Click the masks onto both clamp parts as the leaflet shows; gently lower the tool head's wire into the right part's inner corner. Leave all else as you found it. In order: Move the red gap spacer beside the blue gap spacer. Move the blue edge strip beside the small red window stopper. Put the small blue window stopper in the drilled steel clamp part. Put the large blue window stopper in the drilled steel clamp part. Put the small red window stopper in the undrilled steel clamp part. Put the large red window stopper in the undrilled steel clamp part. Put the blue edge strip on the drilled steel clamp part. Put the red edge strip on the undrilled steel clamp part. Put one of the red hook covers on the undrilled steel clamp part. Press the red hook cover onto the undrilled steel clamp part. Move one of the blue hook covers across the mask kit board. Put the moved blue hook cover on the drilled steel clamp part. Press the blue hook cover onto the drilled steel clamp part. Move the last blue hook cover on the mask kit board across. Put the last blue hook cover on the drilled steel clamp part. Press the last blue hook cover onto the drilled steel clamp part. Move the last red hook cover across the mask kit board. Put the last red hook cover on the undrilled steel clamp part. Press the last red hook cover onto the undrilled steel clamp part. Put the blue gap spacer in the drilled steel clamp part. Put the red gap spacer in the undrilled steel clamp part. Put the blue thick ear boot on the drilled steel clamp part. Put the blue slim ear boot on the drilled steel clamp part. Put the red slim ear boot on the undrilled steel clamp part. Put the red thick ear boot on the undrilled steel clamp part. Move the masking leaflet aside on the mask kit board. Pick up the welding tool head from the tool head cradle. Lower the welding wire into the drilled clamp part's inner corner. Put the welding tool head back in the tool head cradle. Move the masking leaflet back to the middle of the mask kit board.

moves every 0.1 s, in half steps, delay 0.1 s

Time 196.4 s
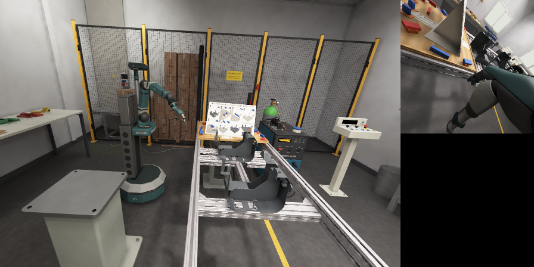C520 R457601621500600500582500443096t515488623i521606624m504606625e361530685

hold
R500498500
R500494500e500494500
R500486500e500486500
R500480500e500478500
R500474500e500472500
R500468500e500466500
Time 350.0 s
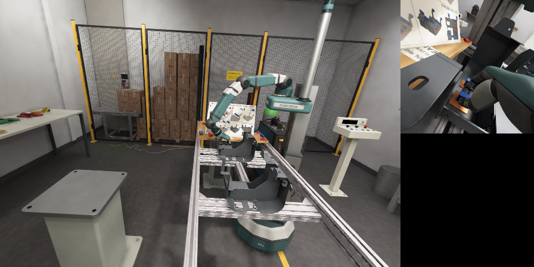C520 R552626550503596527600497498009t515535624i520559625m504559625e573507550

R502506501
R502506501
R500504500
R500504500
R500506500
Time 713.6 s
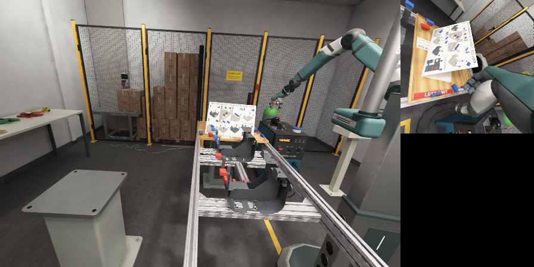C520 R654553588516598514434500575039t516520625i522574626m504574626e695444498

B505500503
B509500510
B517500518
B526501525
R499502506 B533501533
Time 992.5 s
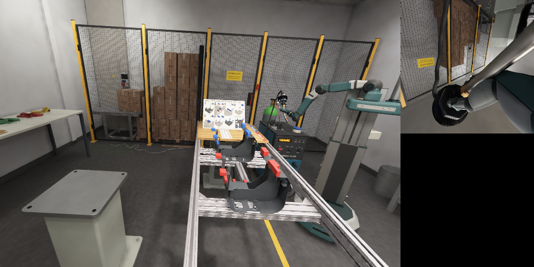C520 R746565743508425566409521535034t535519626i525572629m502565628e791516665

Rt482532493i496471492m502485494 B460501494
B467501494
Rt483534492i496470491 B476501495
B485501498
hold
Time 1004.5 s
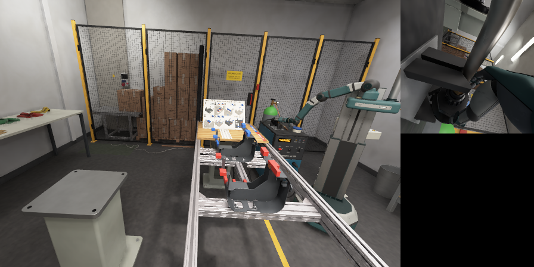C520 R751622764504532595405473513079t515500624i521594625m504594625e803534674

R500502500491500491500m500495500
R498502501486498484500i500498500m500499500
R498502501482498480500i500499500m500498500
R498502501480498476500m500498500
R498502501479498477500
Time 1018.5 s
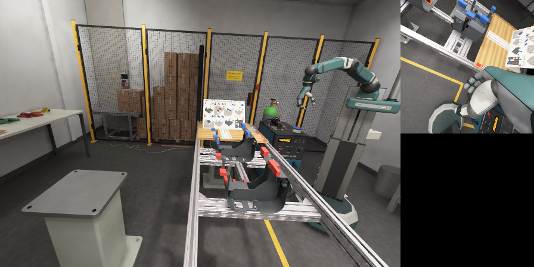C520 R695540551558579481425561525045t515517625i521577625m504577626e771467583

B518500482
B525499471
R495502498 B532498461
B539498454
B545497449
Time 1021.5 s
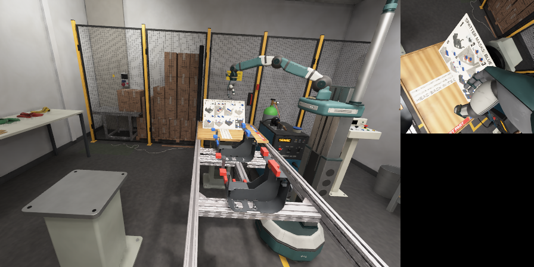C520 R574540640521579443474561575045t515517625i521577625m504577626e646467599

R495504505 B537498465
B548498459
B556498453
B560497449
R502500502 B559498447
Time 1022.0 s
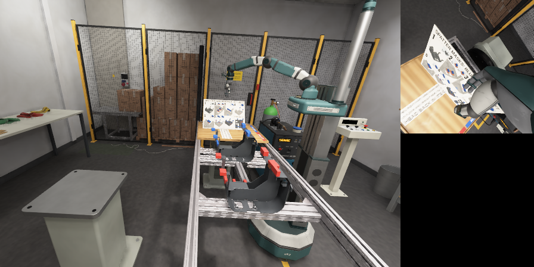C520 R567540671509579440490561579045t515517625i521577625m504577626e630467617

B553498453
B544499460
B533500470
B519500485
R502498496
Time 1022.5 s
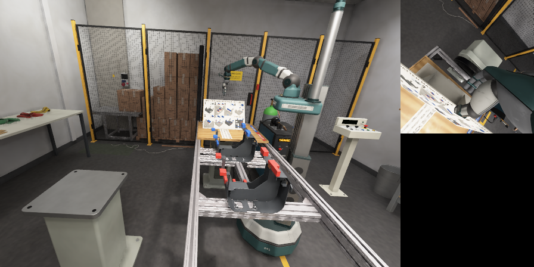C520 R564540694501579439501561579045t515517625i521577625m504577626e619467631

hold
R504496496
hold
hold
hold
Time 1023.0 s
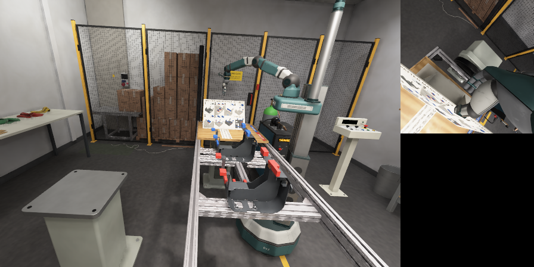C520 R563540694501579439501561579045t515517625i521577625m504577626e618467631

hold
hold
hold
hold
E506501
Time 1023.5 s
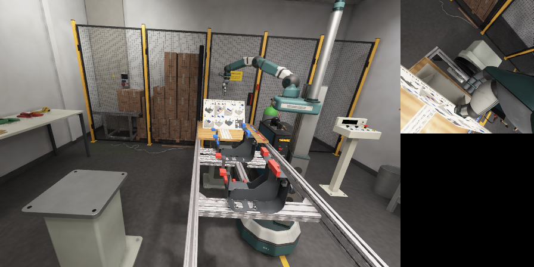C520 R564540694500579439501561579045t515517625i521577625m504577626e618467632

E528502
E560503
E594504
E618504
E628505
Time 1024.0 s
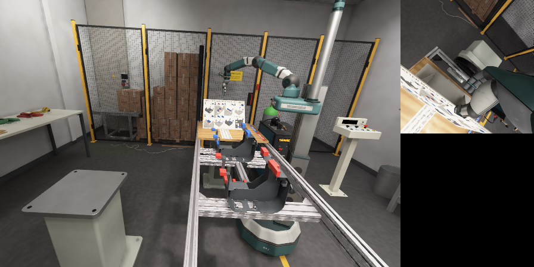C520 R564540694500579439501561579045t515517625i521577625m504577626e618467632

E620505
E597504
E561502
hold
hold
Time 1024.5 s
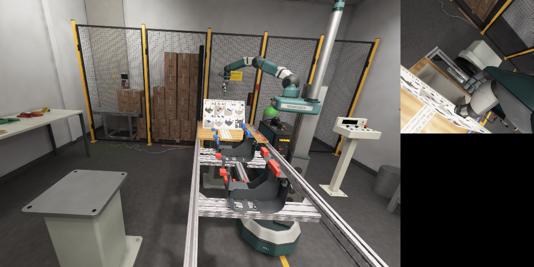C520 R564540694500579439501561579045t515517625i521577625m504577626e618467632

hold
hold
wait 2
R498508493t500506500i500496501m500495500
R497520485500498500500t500507500i500490501m500494500
R494530476498496499500i500495500
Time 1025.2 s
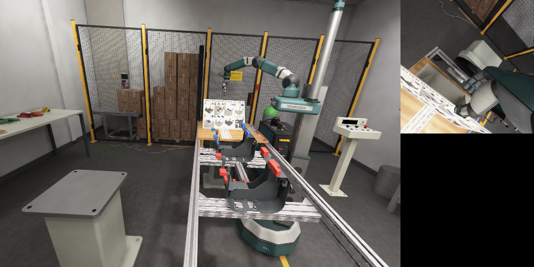C520 R563541693501579439501561579041t515519625i521575626m504574626e618466631

R492536472498496499500t500505500i500494500m500494500
R494542471500496500500t500504499i500496499m500498499
R498542472500496500500t501513497i500489498m500495499
R501542474t500505499i500496499m500498499
R500542476500498500500t500510497i500494498m500495499
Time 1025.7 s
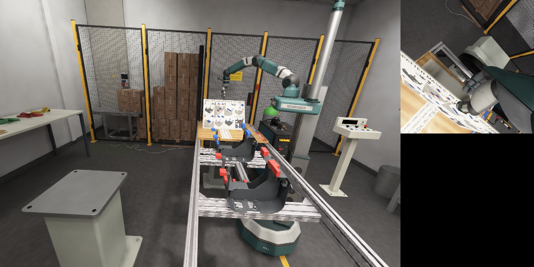C520 R562551686503579438498562579020t516530623i521563625m504567625e617464629

R500538479500496500500t499495502i500505501m500501501
R501532480i500505501
R502524486t499493502m500502501
R501516490
R501510496
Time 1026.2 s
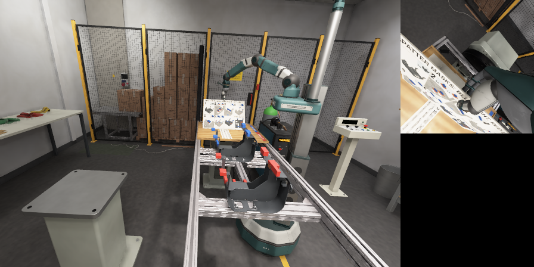C520 R562560681505579438497562578025t515527625i521567625m504567626e616464628

hold
R500500500
hold
Rt500506500i500496500m500495500
hold
Rt500506500i500495500m500494500
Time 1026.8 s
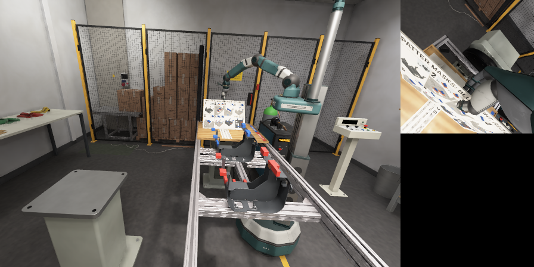C520 R562561680504579438497562579019t515530625i521564625m504564626e615464628

Rt500505500i500495500m500494500
Rt500505500i500495500m500494500
Rt500505500i500495500m500494500
Rt500505500i500495500m500494500
Rt500505500i500495500m500494500
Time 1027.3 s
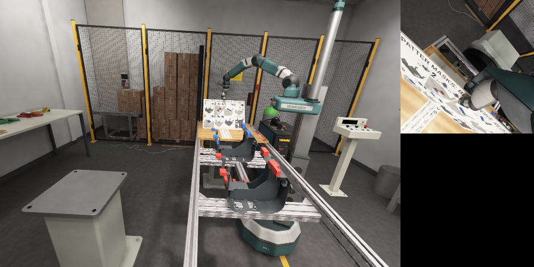C520 R562561680504579438497562579004t515537625i521557625m504555626e615464628

Rt500505500i500495500
Rt500500499i500495500m500499499
Rt501515494i499492496m500494496
Rt503529487i499484492m501489494
Rt505539479i498478487m501486492
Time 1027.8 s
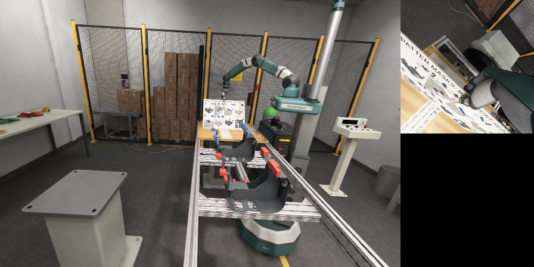C520 R562561680504579438497562578000t515540624i521553625m504553625e615464628

Rt505537480
hold
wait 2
R502486501
R501474498
R505464488
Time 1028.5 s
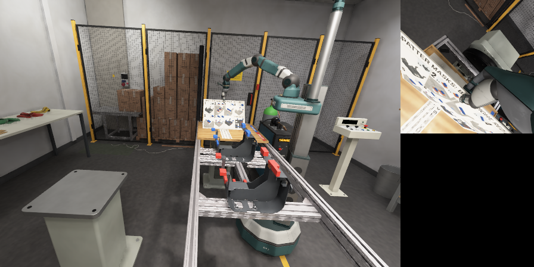C520 R562559680504579438497562579000t515541624i521553625m504553625e616463627

R508466473500504500500
R511476460500506500500
R514490451498508499500
R513496448498508499500
R513498448498508499500
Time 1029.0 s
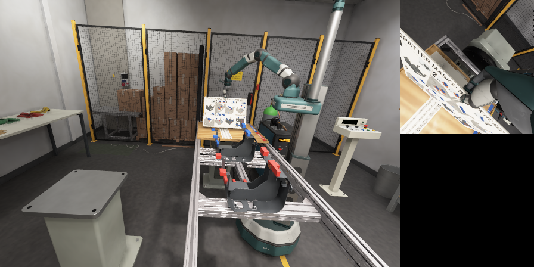C520 R565554671501579438501562579000t515541624i521553625m504553625e619451620

R515498447498508499500
R513498445500508500500
R513498445500506500500
R515498447498506499500
R513498448498506499500
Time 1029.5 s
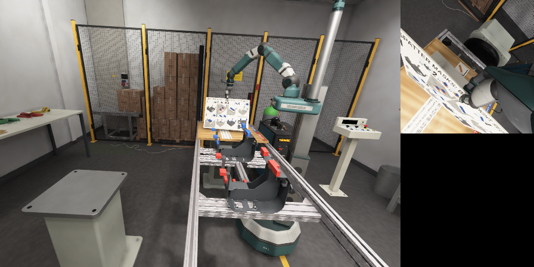C520 R568554658497579439506561579000t515541624i521553625m504553625e621444614

R513498448498506499500
R515498447500506500500
R515498447500506500500
R515498447498506499500
R513498448498506499500
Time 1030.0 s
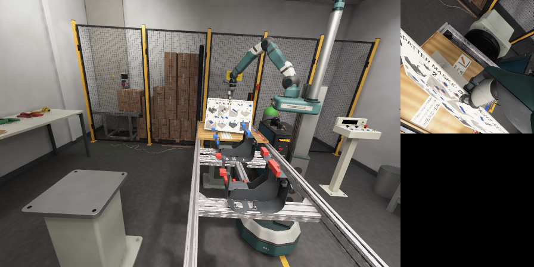C520 R571554643494579439510561579000t515541624i521553625m504553625e624437606

R513498448498506499500
R513498448
R514506451500504500500
R513516458
R507524474
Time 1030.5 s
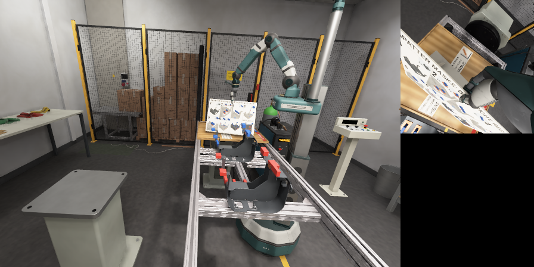C520 R575555628491579440515561578000t515541624i521553625m504553625e626431598

R502528491498500499500
R500522500
R500512503
R502506501
hold
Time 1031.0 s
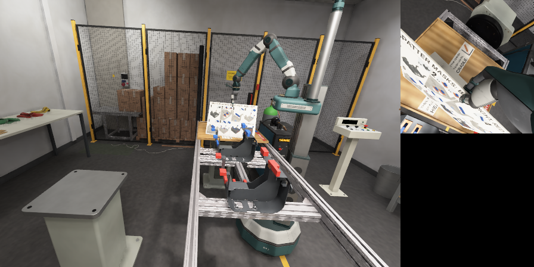C520 R575561626491579439515561578000t515541624i521553625m504553625e624433600

hold
R500500500t504528486i498483492m501490495
Rt501510497i499494498m500496499
Rt500499500i500501500m500501500
Rt500497500i500503500m499503500
Rt500495499i500505499m500505499
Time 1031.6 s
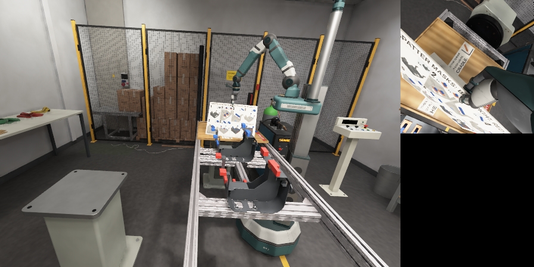C520 R575561626491579439515561578000t515539625i522554625m504554626e624433600

Rt500483499i500517499m500519500
Rt500478500i499525499m501526499
Rt500482500i499519500m500517499
Ri499508501m500507500
Rt500497500i500500501
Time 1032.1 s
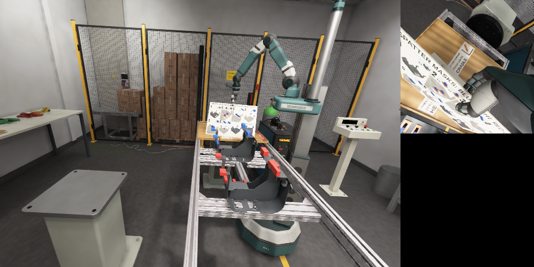C520 R575561626491579439515561578045t515518624i521578624m504578625e624433600

hold
Rm500499500
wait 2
R500498500
R500490506500502500500
R502480510500504500500
R504470517500504500500
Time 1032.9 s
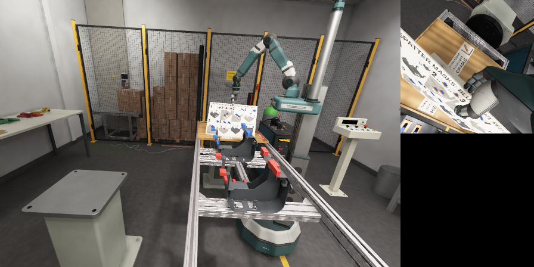C520 R575559627491579440516561578045t515517624i521577625m504577625e625433599

R506462521500506500500
R504456520502506501500
R504456517500504500500
R503454515500504500500
R502454513
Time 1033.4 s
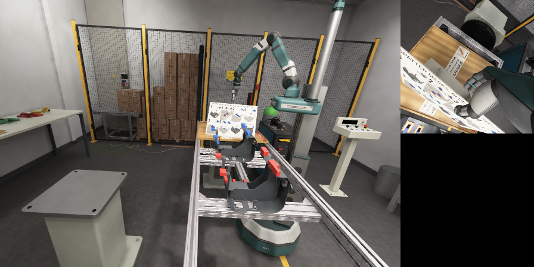C520 R576549631487579440519561577045t515517624i521577625m504577625e631429597

R502454510
R502454507498502499500
R500456506
R500462506
R502478504500500500500
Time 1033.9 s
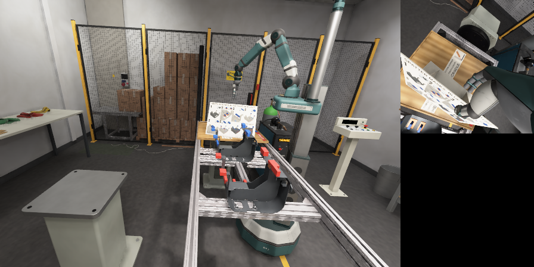C520 R577537634486579441521561577045t515517624i521577625m504577625e635426594

hold
hold
hold
hold
hold
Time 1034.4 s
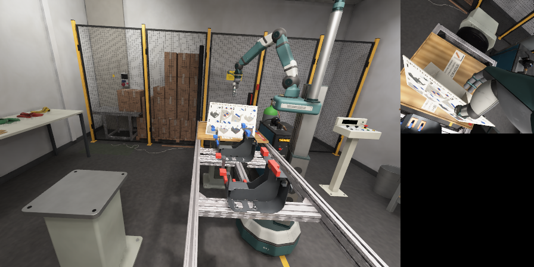C520 R577535634486579441521561577045t515517624i521577625m504577625e636425593

hold
hold
hold
hold
hold
